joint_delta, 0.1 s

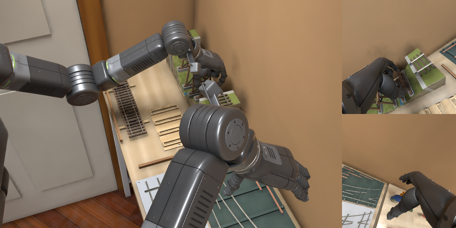R joints 97 34 -73 88 -114 89 -130, 571 -158 361, 0 0 -100, 100 0 0, 96, tips 15 -12 123, 21 106 124, 4 106 125, -13 107 122, -28 104 102. L joints 40 20 -5 81 15 -83 10, 603 336 115, 0 0 -100, -99 -16 0, 34, tips 14 -14 124, 15 -81 125, 6 -45 63, -10 -43 56, -22 -42 51. Torso joints 383. Base. Camera 365 -481 964, 9 64 -76, 99 -15 -1

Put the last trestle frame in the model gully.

Rt500500500 L499500500499500502500502t500502500i500499500m500500500r500500500l500500500 B500500500
